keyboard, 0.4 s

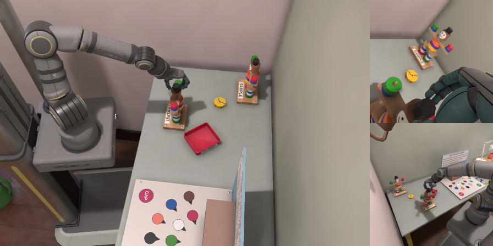R -41 995 848, -3 100 3, 97 2 23, 35, tips 13 15 104, 18 63 105, 3 63 105. Base. Camera 1961, -1 83 56, 100 1 0

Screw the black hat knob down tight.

> d10 r5 w7
